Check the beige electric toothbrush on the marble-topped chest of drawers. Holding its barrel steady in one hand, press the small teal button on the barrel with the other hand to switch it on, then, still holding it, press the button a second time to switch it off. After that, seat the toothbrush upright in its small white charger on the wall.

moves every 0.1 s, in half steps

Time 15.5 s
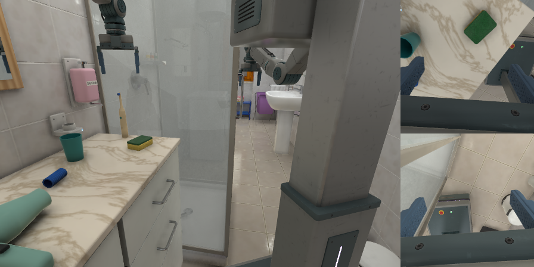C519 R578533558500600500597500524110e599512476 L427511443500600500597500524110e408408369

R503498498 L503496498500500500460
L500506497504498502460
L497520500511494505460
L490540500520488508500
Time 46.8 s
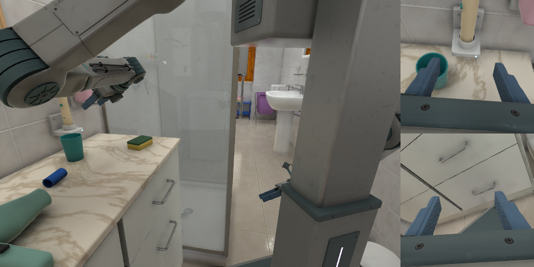C519 R565637422408538495515548586070e628545370 L400539431420557518522499598070e427506332

done
